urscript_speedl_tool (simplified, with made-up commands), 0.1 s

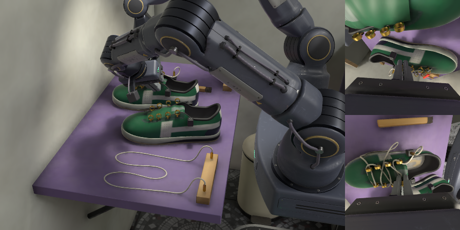R -44 543 1060, 25 96 -14, 92 -28 -26, 5. L -51 553 1024, 38 73 57, -92 28 26, 2. Base. Camera 645, 0 54 84, 100 0 0

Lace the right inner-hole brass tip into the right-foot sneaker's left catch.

right: speedl(in_tool([0.000, 0.000, 0.000, 0.00, 0.00, 0.00]), a=5)
right: rq_move(209)
left: speedl(in_tool([0.000, 0.000, 0.000, 0.00, 0.00, 0.00]), a=5)
left: rq_move(254)
set_base([0.000, 0.000, 0.00])
